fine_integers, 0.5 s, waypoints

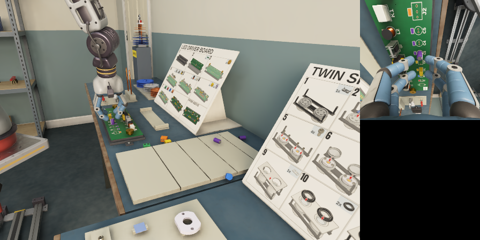R 608 -192 53, 19 15 -97, -67 74 -1, 20, tips 18 -18 146, 18 18 147, -18 17 147, -18 -17 147. Base. Camera -45 -692 339, 87 32 -37, 35 -94 0
60811,-19214,5258,-10401,27121,1129,2022,1832,-1836,14629,1842,1786,14659,-1842,1740,14668,-1842,-1721,14667,0,0,0

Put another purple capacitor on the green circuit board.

60293,-26603,9380,-10402,27123,1131,2032,1832,-1831,14633,1842,1801,14657,-1842,1725,14661,-1842,-1707,14660,-20,-23,0
